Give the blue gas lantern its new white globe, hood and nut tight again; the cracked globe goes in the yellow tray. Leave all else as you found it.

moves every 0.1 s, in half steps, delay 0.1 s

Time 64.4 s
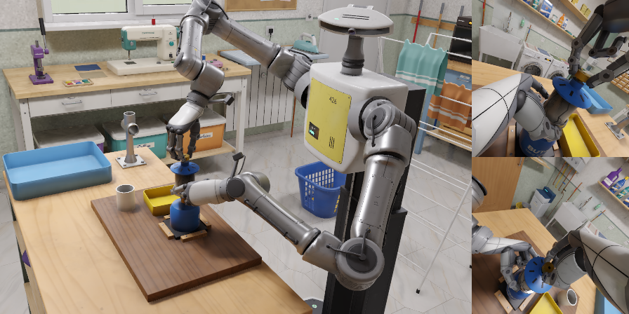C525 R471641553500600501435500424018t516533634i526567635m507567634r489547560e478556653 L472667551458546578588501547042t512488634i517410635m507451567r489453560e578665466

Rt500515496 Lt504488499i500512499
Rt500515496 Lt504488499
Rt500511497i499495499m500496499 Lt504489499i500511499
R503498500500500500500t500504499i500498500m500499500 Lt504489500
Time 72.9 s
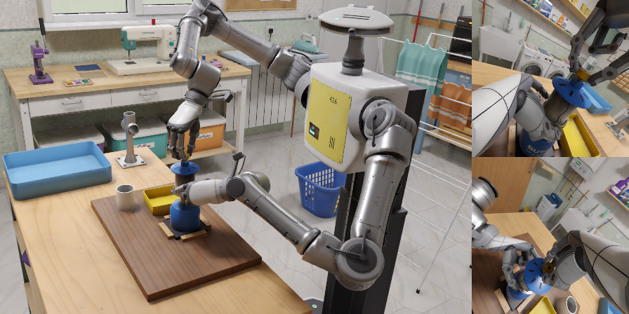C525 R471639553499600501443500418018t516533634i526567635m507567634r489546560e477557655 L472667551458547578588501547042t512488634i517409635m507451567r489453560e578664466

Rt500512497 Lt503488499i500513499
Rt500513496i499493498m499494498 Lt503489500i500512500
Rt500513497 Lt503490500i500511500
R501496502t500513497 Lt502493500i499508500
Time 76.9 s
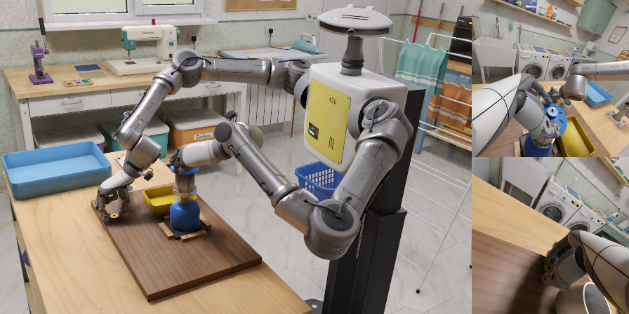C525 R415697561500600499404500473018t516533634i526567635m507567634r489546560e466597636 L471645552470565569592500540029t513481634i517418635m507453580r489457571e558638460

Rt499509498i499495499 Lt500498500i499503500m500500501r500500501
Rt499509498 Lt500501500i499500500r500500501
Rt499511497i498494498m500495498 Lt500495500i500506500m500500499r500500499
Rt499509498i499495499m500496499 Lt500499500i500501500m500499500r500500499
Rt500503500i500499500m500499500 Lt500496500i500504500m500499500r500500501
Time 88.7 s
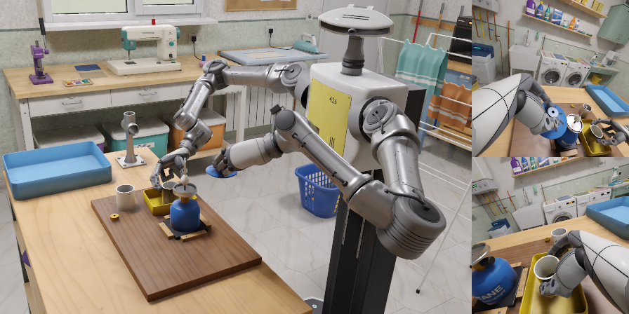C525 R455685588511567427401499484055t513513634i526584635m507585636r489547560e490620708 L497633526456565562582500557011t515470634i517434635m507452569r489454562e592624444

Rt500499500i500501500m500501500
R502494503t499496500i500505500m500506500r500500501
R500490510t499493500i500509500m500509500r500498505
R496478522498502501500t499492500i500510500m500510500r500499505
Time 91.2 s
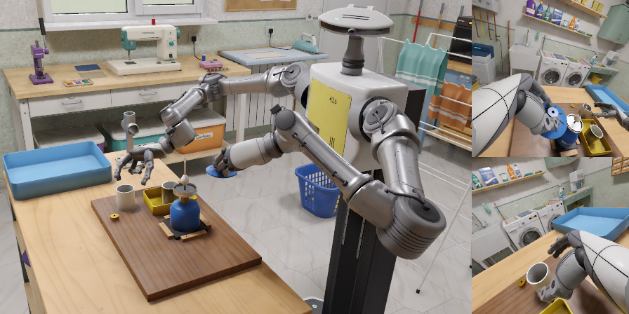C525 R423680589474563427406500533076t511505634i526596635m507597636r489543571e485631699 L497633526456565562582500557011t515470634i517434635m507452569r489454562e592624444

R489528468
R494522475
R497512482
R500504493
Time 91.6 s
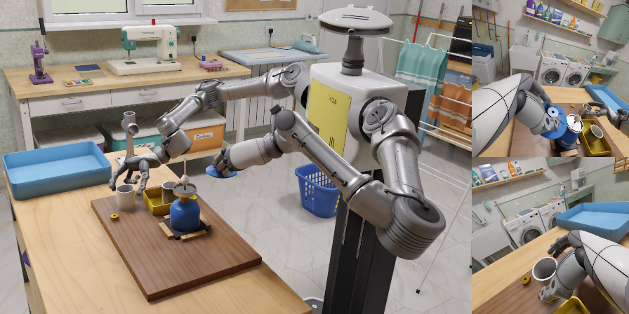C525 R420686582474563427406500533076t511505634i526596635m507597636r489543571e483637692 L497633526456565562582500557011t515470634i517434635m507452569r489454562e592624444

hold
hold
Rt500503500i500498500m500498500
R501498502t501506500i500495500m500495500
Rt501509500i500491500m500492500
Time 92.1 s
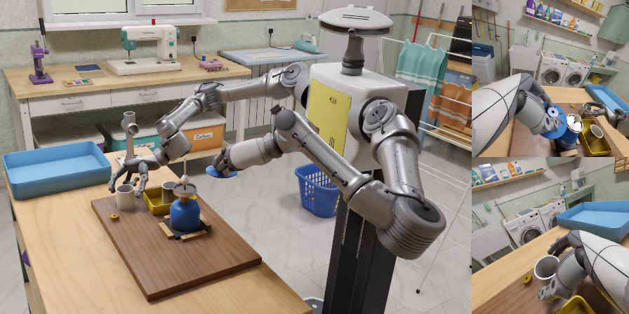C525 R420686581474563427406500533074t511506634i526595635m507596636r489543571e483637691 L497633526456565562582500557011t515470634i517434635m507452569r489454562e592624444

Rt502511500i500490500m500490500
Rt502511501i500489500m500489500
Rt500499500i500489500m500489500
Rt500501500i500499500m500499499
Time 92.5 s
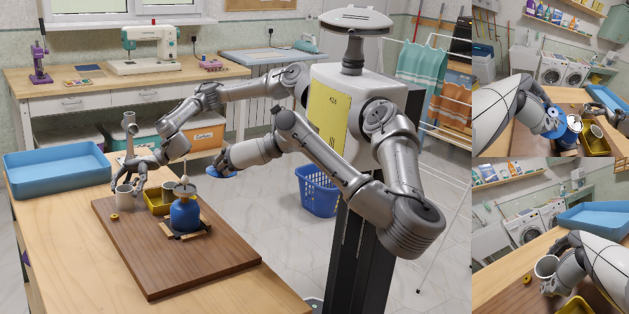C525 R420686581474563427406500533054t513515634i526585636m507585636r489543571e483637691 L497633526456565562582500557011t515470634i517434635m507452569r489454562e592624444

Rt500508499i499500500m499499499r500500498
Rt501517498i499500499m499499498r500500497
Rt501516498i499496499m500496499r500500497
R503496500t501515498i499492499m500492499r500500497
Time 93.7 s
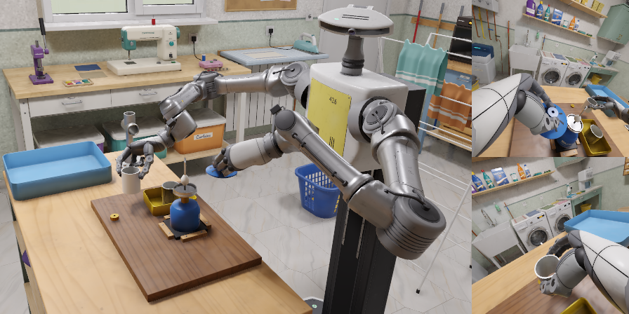C525 R427666577480563425403500526052t513517634i526584635m507585635r489545561e481627693 L497633526456565562582500557011t515470634i517434635m507452569r489454562e592624444

R555404470500480500500t500515498r500502499
R555404470500480500500t500515498
R558404468500480500500t500515498e487442489
R558406468500480500500t500515498
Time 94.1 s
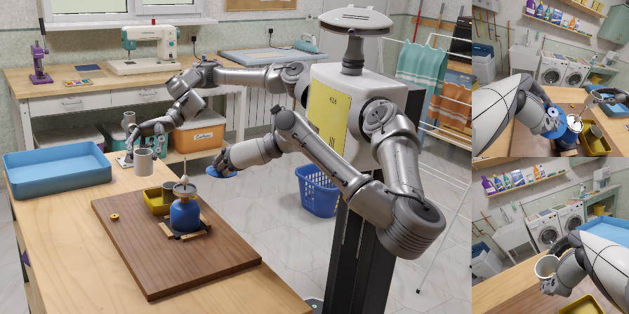C525 R438649572489563423401500514052t513517634i526584635m507585635r489547560e479617693 L497633526456565562582500557011t515470634i517434635m507452569r489454562e592624444

R561410466500480500500t500515498
R566414465499478498500t500515498
R572424460499476498500t500515498
R580438457498476501500t500515498
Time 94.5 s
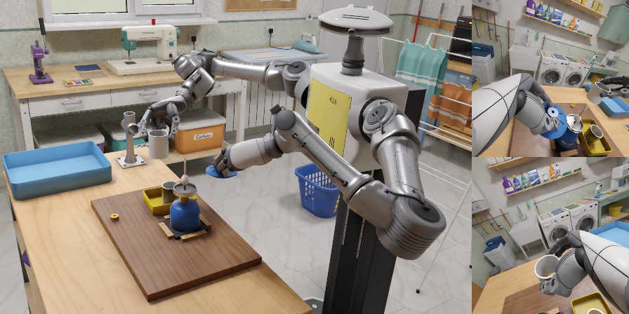C525 R450631564499563422400500501052t513517634i526584635m507585635r489547560e476606690 L497633526456565562582500557011t515470634i517434635m507452569r489454562e592624444

R578466458498478501500t500515498
R567492464500482500500t500515498
R550506474500486500500t500515498
R531510485t500515498
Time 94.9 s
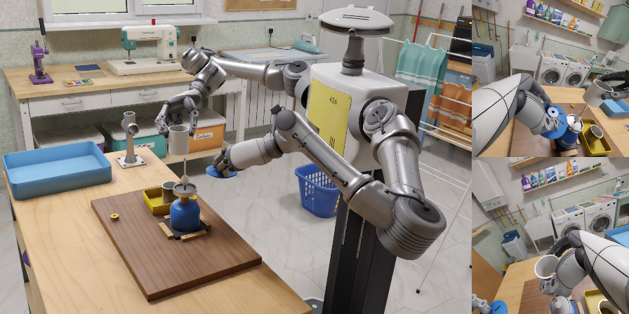C525 R467624555512563423401499485052t513517634i526584635m507585635r489547560e473603684 L497633526456565562582500557011t515470634i517434635m507452569r489454562e592624444

R514506495499496498500t500515498
R506502501t500515498
Rt500515498
Rt500515498
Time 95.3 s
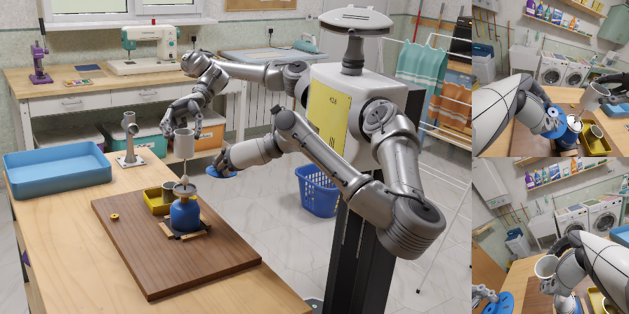C525 R470625554514563423402500482052t513517634i526584635m507585635r489547560e472604682 L497633526456565562582500557011t515470634i517434635m507452569r489454562e592624444

Rt500515498
R503506500503500500500t500515498m500493499
R506518501504500499500t500515498
R506536501t500515498
R504552502t500515498
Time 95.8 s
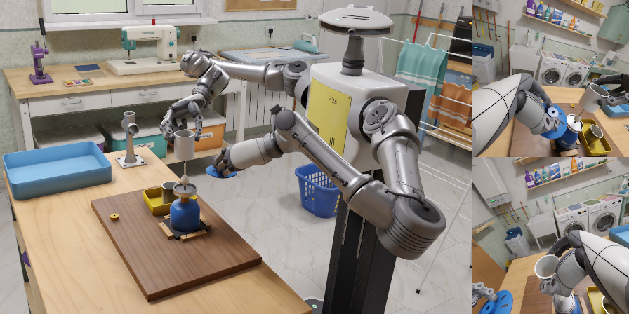C525 R470627554514564424402501482052t513517634i526584635m507585635r489547560e472605681 L497633526456565562582500557011t515470634i517434635m507452569r489454562e592624444

R502560503t500515498
R502564503t499515498e504538499
R504566502t499515498e504536499
R503562500t499515498e504540499
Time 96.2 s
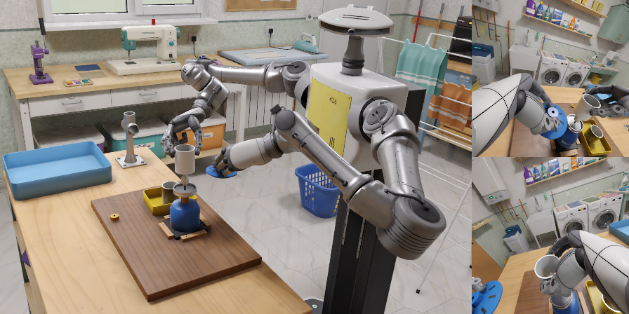C525 R470639554514564425402501482052t513517634i526584635m507585635r489547560e473612682 L497633526456565562582500557011t515470634i517434635m507452569r489454562e592624444

R502552503t499515498
R502538503t499515498
R503522500t499515498
R503514500t499515498
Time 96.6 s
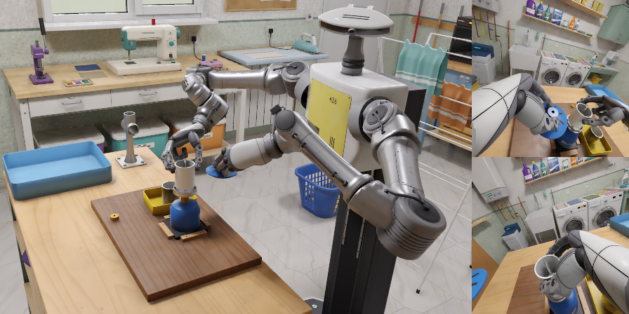C525 R470649554514564425402501482052t513517634i526584635m507585635r489547560e474619682 L497633526456565562582500557011t515470634i517434635m507452569r489454562e592624444

R501510502t499515498
R502508503t499515498
R502504503t499515498
Rt499515498
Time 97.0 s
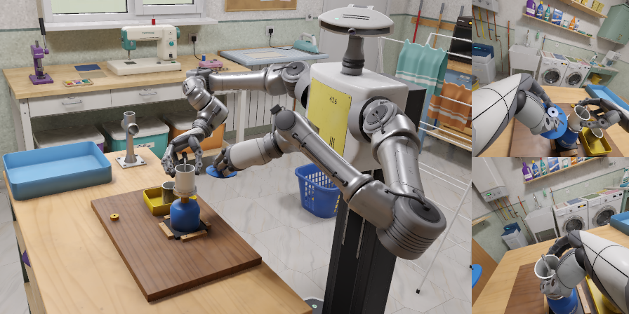C525 R470653554514564425402501482052t513517634i526584635m507585635r489547560e474621682 L497633526456565562582500557011t515470634i517434635m507452569r489454562e592624444

Rt499515498
Rt499515498
Rt499511499i499495500m500494499
Rt500504500i500498500m500498500
Rt500499500i500501500m500501500
R503496500
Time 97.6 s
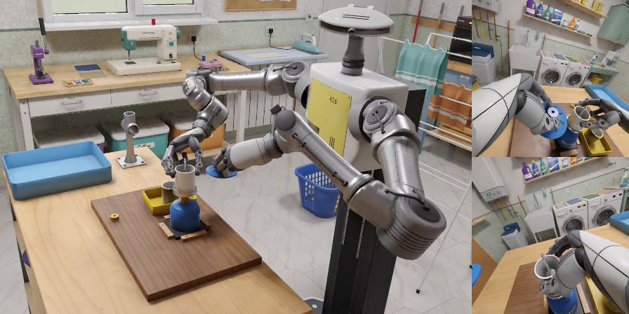C525 R471653554514564425402501482052t513516634i526584635m507585635r489547560e474622682 L497633526456565562582500557011t515470634i517434635m507452569r489454562e592624444

Ri500501500m500501500
Rt500499500i500501500m500501500
R502498503t500497500i500503500m500503500
R500492510t499493500i500507500m500506500r500499503
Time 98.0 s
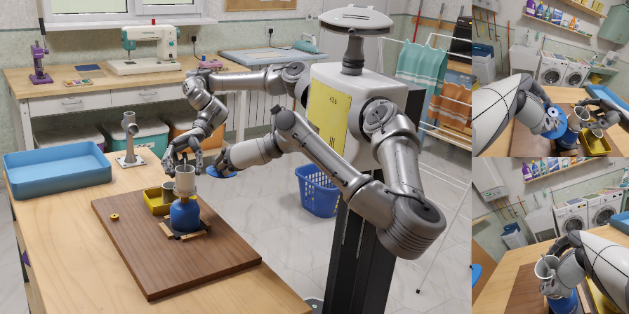C525 R471653554514564425402501482056t513514634i526586635m507587636r489547560e474621682 L497633526456565562582500557011t515470634i517434635m507452569r489454562e592624444

R496486522503500500500t499492500i500510500m500509500r500497507
R485478541507500503500t499493500r500497507
R468474555512498503500r500498507
R449484559522496506500i499502500
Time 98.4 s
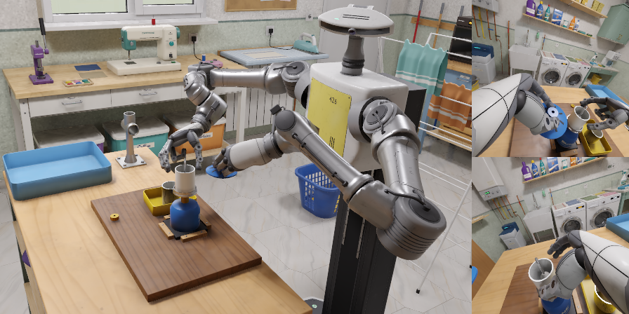C525 R468650559514567427402500482074t511506634i526596635m507596636r489544567e475617686 L497633526456565562582500557011t515470634i517434635m507452569r489454562e592624444

R434502552530494508500r500500503 L500498503
R423526531534492510500r500500502 L495496506
R417546511537492510500 L488490514
R418560495537492510500 L476484525500502500500
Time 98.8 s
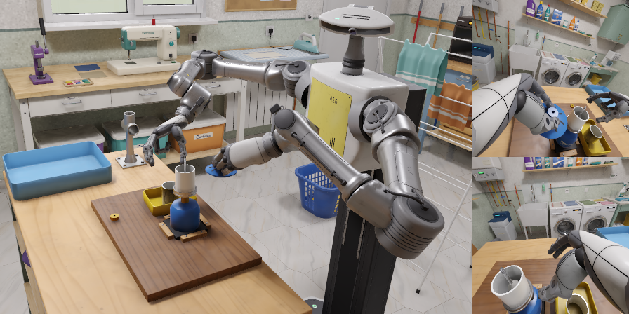C525 R454653569512581443403499477076t511505634i525597635m507596636r489544571e477607691 L497633527456565562582500557011t515470634i517434635m507452569r489454562e591624444

R417566488538494512500 L464478539500506500500
R420572481538494512500 L448478555500508500500
R422574477538494512500 L438482564500508500500
R421576476538494512500 L433494571500508500500t502494499i501507498m500500501r500501501
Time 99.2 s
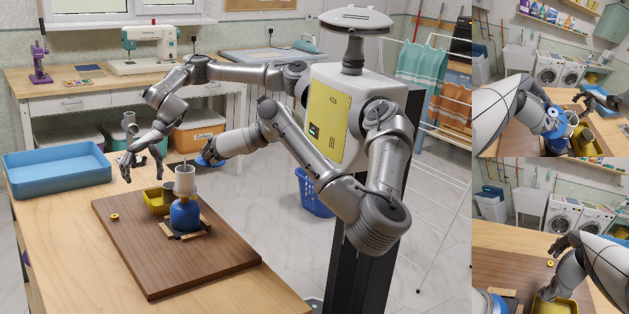C525 R436668567509594468404499472076t511505634i525597635m507596636r489544571e471608678 L487629536459565564584500554011t515470634i517434635m507452569r489454562e577625447

R422574475537494513500 L434504570500508500500t502492499i501508498m499500500
R434568476534494513500 L445514560500508500500t502491498i501510497m500500499r500500499
R445558478528494512500 L456516549501506502500t502490498i501511497
R461540484519496509500 L472514533501504502500t503488497i502512496
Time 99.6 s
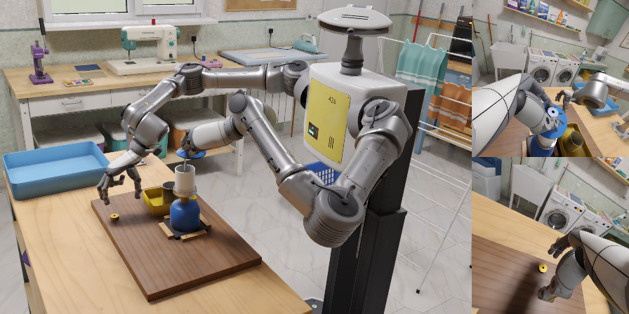C525 R420684563503600493406501466076t511505634i525597635m507596636r489544571e467612659 L474631549464566566587499549010t515470634i517435635m507452569r489454562e558628457

R477522489512498506500 L484510519t502487497i502514496m500499499
R492510496 L496504508
L502500503t502492498i501509497r500499499
Lt502495499i501505498
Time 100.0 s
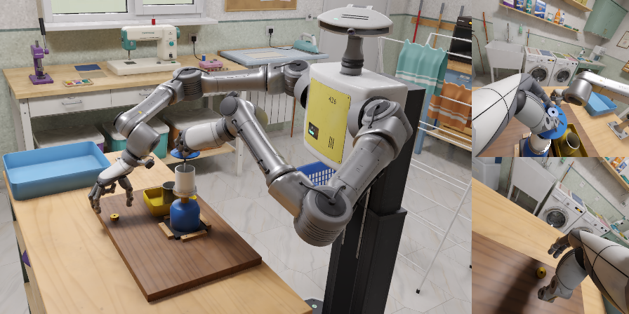C525 R415689561500600501406501465076t511505634i525597635m507596636r489544571e466614651 L471633553464565567588499548010t515470634i517435635m507451568r489454561e553630461

Lt502495499m500501501r500500501
Rt500502500i500498500m499498500 L501500502t502495499m500501502
R502504499t501505500i500495500m499495500 L499508498502500499500t502495499r500501502
R502514496t501508500i500492500m500491500 L499520498504500499500
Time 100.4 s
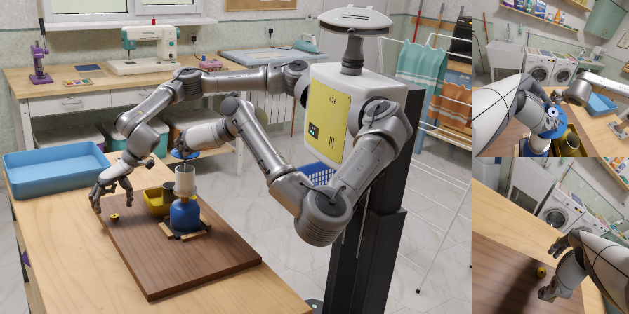C525 R415689561500600500406500465074t511505634i525596635m507595636r489544571e466614651 L471633553464565567588499548011t515470634i517435635m507452569r489454561e553630461

R502528496t502510500i500490500m500490500 L500536497
R503536498498502501500t502511500i500489500m500489500 L502546499
R501532502t502511500i500490500m500495500 L503542500
R502522503t500503500i500495500m500494500 L501530502500500500500
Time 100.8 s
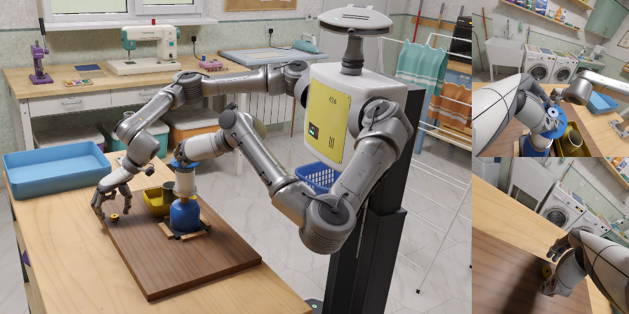C525 R415695560500600500406500466050t513517634i525584635m507583636r489544571e466617649 L470641552464564568588498548011t515470634i517435635m507452570r489454562e556635461

Rt500502500i500496500 L501518502
R503502500t500499500i500499500m500499500 L503512500
Rt500505499i500497499m500498499r500500499
Rt500501500i500499500m500499500r501500500
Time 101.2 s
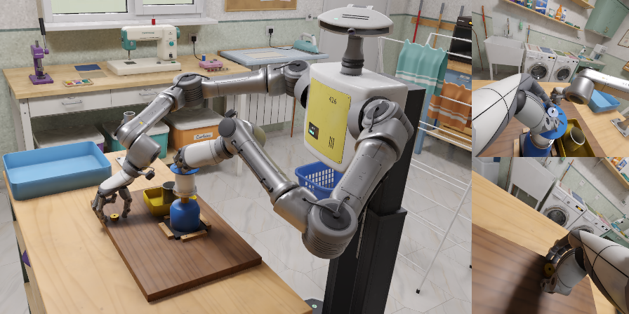C525 R415697560500600500406500466043t514520634i525579635m507580636r489544571e467619649 L470645552464564568588498548011t515470634i517435635m507452570r489454562e557638461

Rm500499500r500500501 Lt502493498i501507498
Rt500504500i500498500m500497500r500500499 Lt502491498i501509498m500500499r500500499
Rt500501500i500499500m500498500r499500500 L501500502t502493498i501507498
Rt501504500i500496500m500495500 Lt500498500i500502500m500499500
Rt501505500i500493500m500493500r500500501 L501498502t500501500i500499500m500500501r500500501
Rt501509500i500490500m500490500 Lr500500501
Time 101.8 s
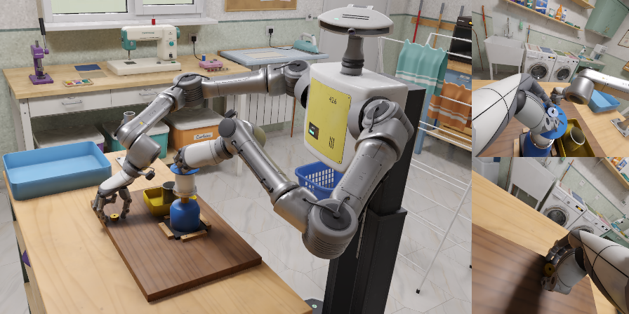C525 R415697560500600500406500466037t514524634i525577635m507577635r489544571e467619648 L470645552465564568588498548011t515470634i517435635m507452569r489454561e557638461

Rt502510501i500490500m500495500 Lt500501500i500499499
Rt501509501i500495500m500495500 Lt500501500i500499500
Rt500499500i501500500m500499500 L503498500t500503500i500497500
Rt500504498i500498499m500495498r500500499 L506494495t499506500i500491500m500500502r500501503
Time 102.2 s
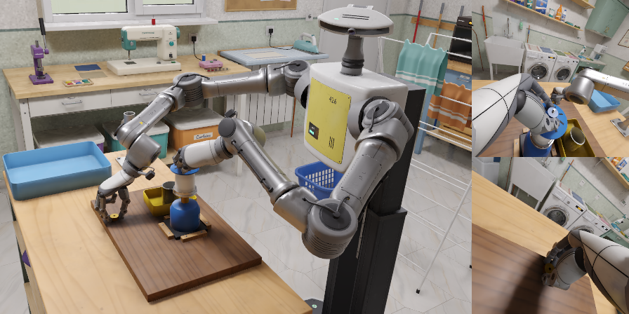C525 R415697560500600500406500466020t515531635i525566636m507569636r489544572e467619648 L470645552465564568588498548013t515472634i517433635m507452570r489454562e557638461

Rt501509496i499495498m500493497r500500497 L509488489t499509500i500488500m500502504r500501505
Rt501511496 L515480477t498510500i499486500m499501508r500501506
Rt500509497i499497499m500495498r500500497 L522476469501498502500t498511500i499487500m499500507r500501505
Rt500509498i500496499m500494498r500500497 L525490470505496504500t498511500i499488500m500499505r500501504
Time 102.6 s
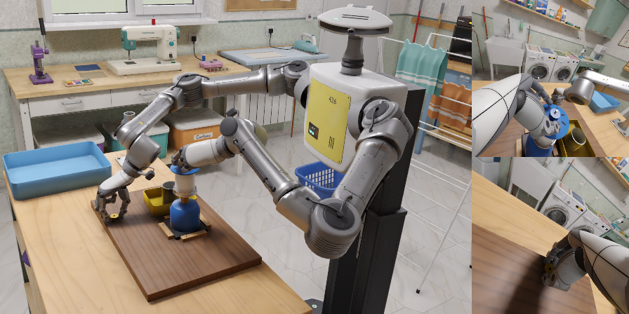C525 R415697560500600500406500466019t515531634i525565635m507567635r489544570e467619648 L471643550464564568588498548024t514479634i517423635m507453573r489455566e559636459

Rt500509498r500500497 L525514477508492504500t498511500i500489500m500499503
Rt500510498r500500497 L526542478511488509500t498511499i500489500m500500502e558560495
R501496502t500510498r500501497 L531562478514484512500t498511499i500489500
R503488500t501511498r500501497 L532570479515484514500t499508500i500491500
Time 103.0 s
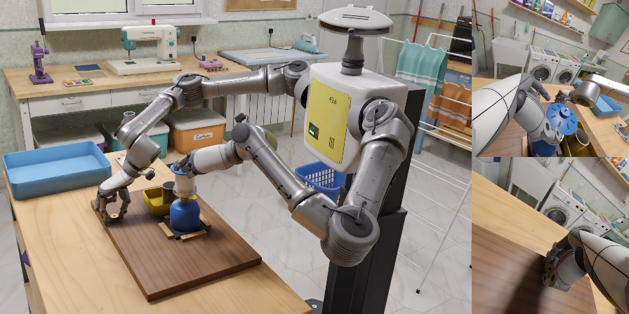C525 R415697560500600500406500466019t515531634i526565635m507567635r489544566e467619649 L476645544458559569585499552048t511494634i516406635m507453580r489456571e569640455

R503474500t501511498r500501497 L529564482514484512500t499504500
R510454500501496502500t501511497r500501497 L521548488510488507500
R519438499500494500500t501510497i499496499m499493498 L513530493506494505500
R536424499500488500500t501510497r500501498 L506514498r500500501
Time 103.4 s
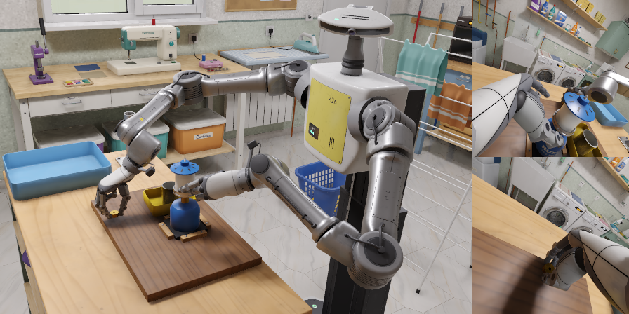C525 R416693560499600500406499465018t515532634i526565635m507567636r489545562e466616650 L481658539447549569579500561060t510501634i516398635m507453580r489456571e584655457

R555416495502480499500t501512497i499495499m499492497r500501499 L503504500500498500500
R565414495502478499500t501513496 L501498502500498500500
R569412492502476499500t501514496
R569414492500476497500t501513496
